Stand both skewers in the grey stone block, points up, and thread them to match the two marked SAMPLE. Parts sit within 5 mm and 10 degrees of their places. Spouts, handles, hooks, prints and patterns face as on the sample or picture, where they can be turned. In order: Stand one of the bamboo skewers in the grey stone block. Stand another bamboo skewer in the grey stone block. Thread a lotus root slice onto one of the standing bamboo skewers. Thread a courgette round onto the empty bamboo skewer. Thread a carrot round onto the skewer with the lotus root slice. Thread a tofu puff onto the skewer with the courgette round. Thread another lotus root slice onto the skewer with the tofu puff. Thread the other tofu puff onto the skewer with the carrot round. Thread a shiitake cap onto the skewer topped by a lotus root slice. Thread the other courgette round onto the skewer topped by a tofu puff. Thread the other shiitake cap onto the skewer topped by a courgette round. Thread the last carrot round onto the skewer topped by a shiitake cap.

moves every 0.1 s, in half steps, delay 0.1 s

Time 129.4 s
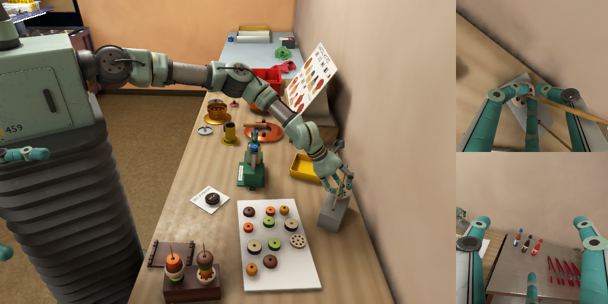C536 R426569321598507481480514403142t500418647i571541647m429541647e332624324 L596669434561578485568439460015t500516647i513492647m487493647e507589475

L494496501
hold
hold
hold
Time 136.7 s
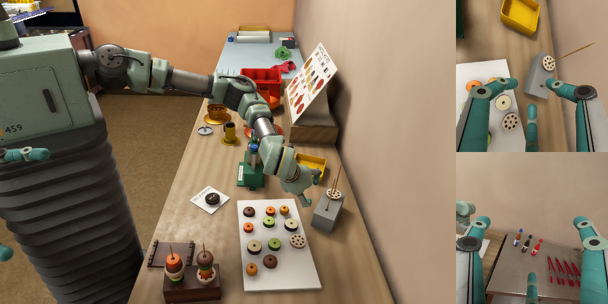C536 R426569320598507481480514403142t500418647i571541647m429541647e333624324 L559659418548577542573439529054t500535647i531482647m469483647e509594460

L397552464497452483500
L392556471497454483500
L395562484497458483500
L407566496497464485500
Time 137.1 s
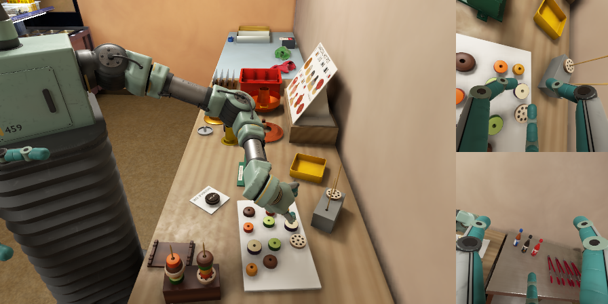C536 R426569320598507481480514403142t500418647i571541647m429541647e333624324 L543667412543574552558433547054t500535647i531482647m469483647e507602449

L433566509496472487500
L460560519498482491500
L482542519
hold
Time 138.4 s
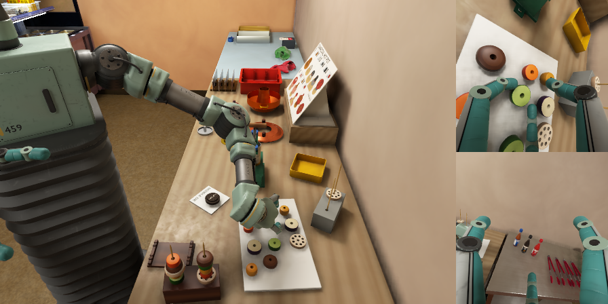C536 R426569321598507481480514403142t500418647i571541647m429541647e333624324 L535685417538572558545431556054t500535647i531482647m469483647e502611446

hold
Lt500496500i497502500m504502500
Lt500488500i490506500m511506500
Lt500488500i490506500
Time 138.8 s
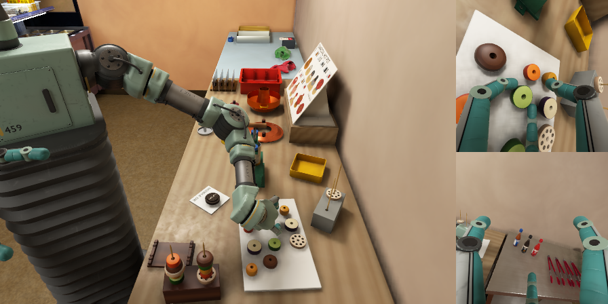C536 R426569320598507481480514403142t500418647i571541647m429541647e333624324 L535686417538572558545431556051t500533647i529483647m471483647e502612446

Lt500488500i490506500m511506500
Lt500500499i497501498m503501498
Lt500498498i492503496m509503496
Lt500495496i485506493m515507492
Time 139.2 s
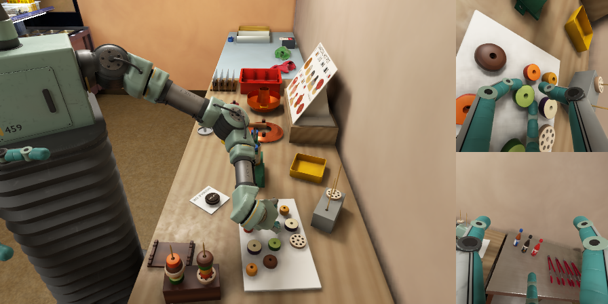C536 R426569321598507481480514403142t500418647i571541647m429541647e333624324 L535686418538572558545431556036t500522646i526487647m475488648e502613446

Lt500490495i482508492m519509491
hold
Lt500496498m517505493
Lm517503493
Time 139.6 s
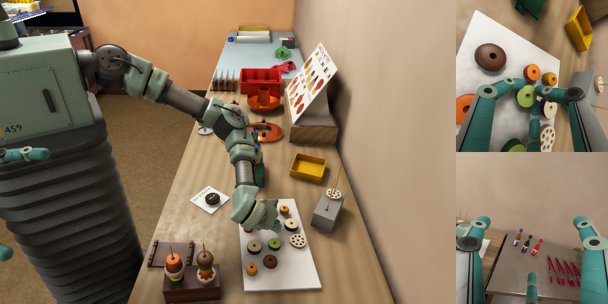C536 R426569321598507481480514403142t500418647i571541647m429541647e333624324 L535686418538572558545431556027t500514641i525492645m477494645e502612446

hold
Lt500501500
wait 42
L498480500
L502462500
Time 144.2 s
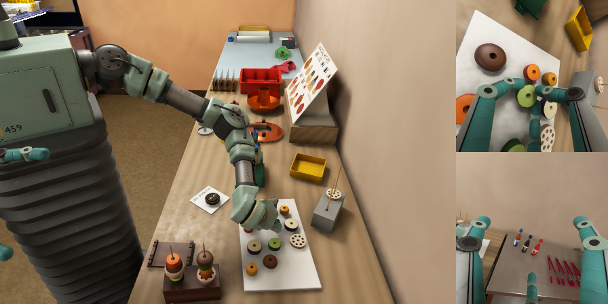C536 R426569321598507481480514403142t500418647i571541647m429541647e333624324 L535686418538572558545431556027t500514641i525492645m477494645e502612446

L511436498498506500500
L521416498498512502500
L536400493497522504500
L551390491497530506500
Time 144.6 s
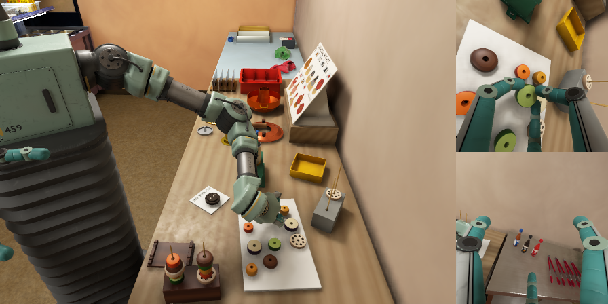C536 R426569320598507481480514403142t500418647i571541647m429541647e333624324 L537677417540573556547431555027t500514641i525492645m477494645e504608448

L561388489497536506500
L567386489495540505500
L570388487495542505500
L572388487495542505500
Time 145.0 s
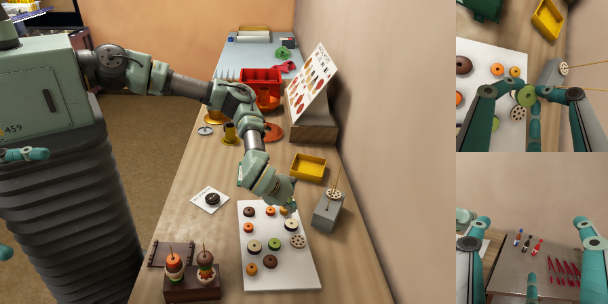C536 R426569321598507481480514403142t500418647i571541647m429541647e333624324 L547660415548575546560434546027t500514641i525492645m477494645e508599455

L574388488497542504500
L573390490497542504500
L573400492497540504500
L571414493495538505500
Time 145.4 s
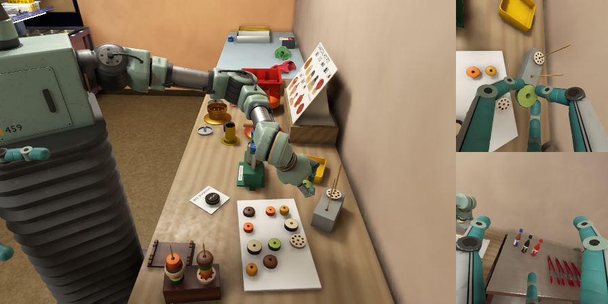C536 R426569321598507481480514403142t500418647i571541647m429541647e333624324 L560643412554577532570437533027t500514641i525492645m477494645e510590461

L567446499497530504500
L558476503498522502500
L540496506
hold
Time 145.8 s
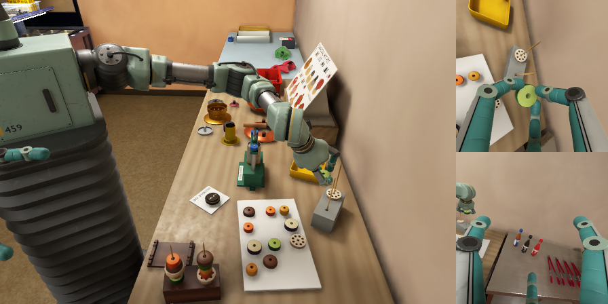C536 R426569321598507481480514403142t500418647i571541647m429541647e333624324 L571635412557579522576439522027t500514641i525492645m477495645e510586464

hold
hold
hold
hold
hold
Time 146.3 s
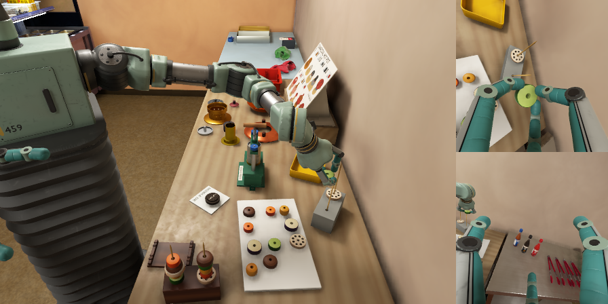C536 R426569320598507481480514403142t500418647i571541647m429541647e333624324 L572636412558579521576439521027t500514641i525492645m477495645e510586464

hold
hold
hold
hold
hold
hold
L498496502
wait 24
L500496502
L509496508
L521496516
L532498525
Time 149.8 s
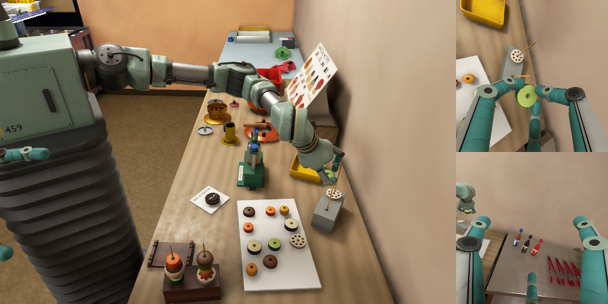C536 R426569321598507481480514403142t500418647i571541647m429541647e333624324 L573636412558579521576439521027t500514641i525492645m477494645e510586464

L537502530
L535508527
L530512522
L520516514500500500500
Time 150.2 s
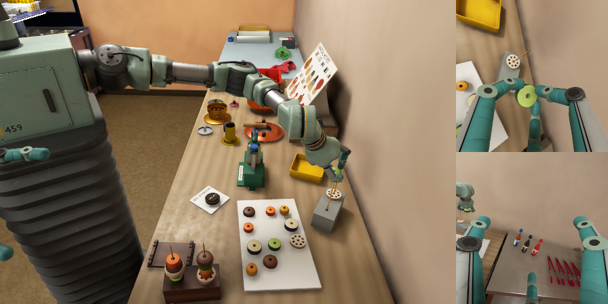C536 R426569321598507481480514403142t500418647i571541647m429541647e333624324 L579637417557579521576439521027t500514641i525492645m477495645e510585465

L509518508
L499518504
L498518502
L498516502
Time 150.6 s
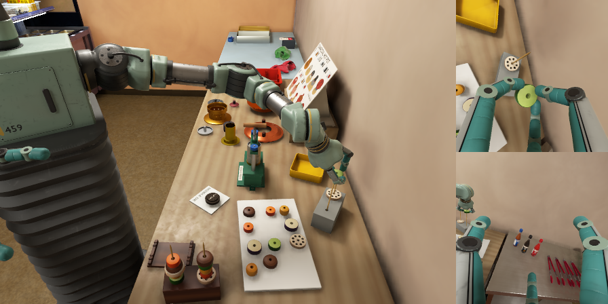C536 R426569320598507481480514403142t500418647i571541647m429541647e333624324 L581640418557579521576439521027t500514641i525492645m477495645e510586465

L498516502
L496514501
L496518501
hold
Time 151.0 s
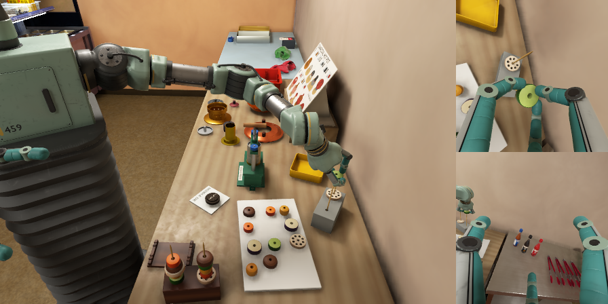C536 R426569321598507481480514403142t500418647i571541647m429541647e333624324 L582642418558579521576439521026t500514641i525495644m477498644e510587464

hold
Lm516497496
Lt500499500
Lm516496496
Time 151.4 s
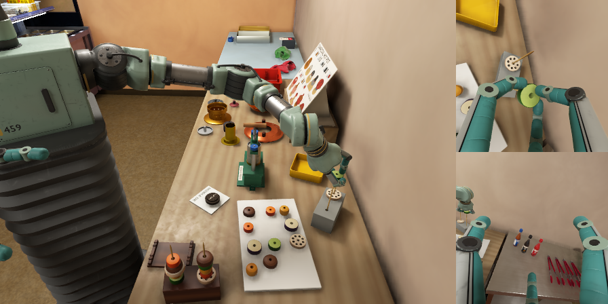C536 R426569320598507481480514403142t500418647i571541647m429541647e333624324 L582643418558579521576439521026t500515641i524497643m477500643e509588464

hold
Lt500494497i477502492m523500492
L496510499t500492496i475503490m524501490
Lm525501490
L496512499t500494497
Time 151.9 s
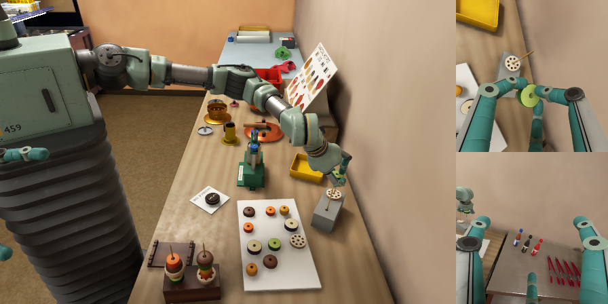C536 R426569321598507481480514403142t500418647i571541647m429541647e333624324 L582643418558579521576439521024t500513641i524497643m477500643e509588464

Li475502490
hold
L496512501
Li474501490
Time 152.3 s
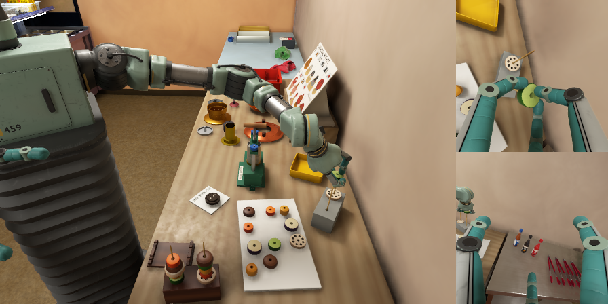C536 R426569321598507481480514403142t500418647i571541647m429541647e333624324 L582643418558579521576438521024t500513641i524498643m478500643e509588464

hold
Li474500490m525500490
L498514500
Lm525499490
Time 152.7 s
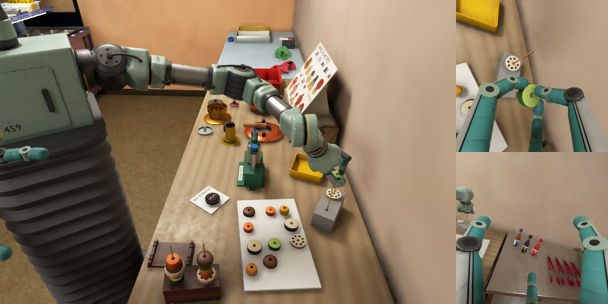C536 R426569321598507481480514403142t500418647i571541647m429541647e333624324 L581643418558579521576438521024t500512641i524498643m477500643e509588464

hold
L496516499
Li474499490
hold
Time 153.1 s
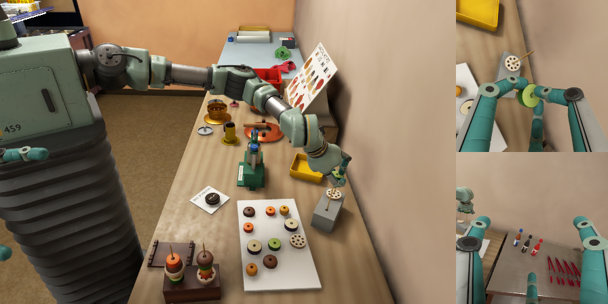C536 R426569320598507481480514403142t500418647i571541647m429541647e333624324 L582643418558579521576438521024t500512641i524498643m477500642e509588464

L496514501
hold
hold
hold
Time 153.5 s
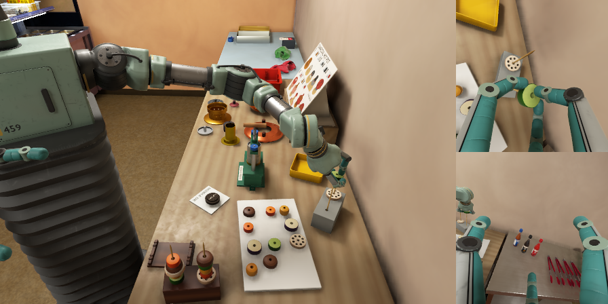C536 R426569320598507481480514403142t500418647i571541647m429541647e333624324 L582644418558579521576438521024t500512641i524498643m477501642e509588464

Li474498491
Lt500494497
L496516499m526498491
Lm526498490
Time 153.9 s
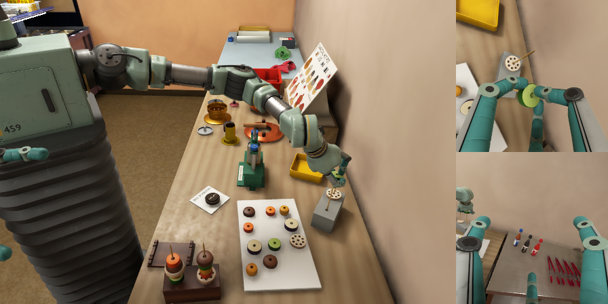C536 R426569320598507481480514403142t500418647i571541647m429541647e333624324 L582644418558579521576438521024t500512641i524498643m477501642e509588464

Li473498490
hold
L496516501
hold
L498518502t500495497
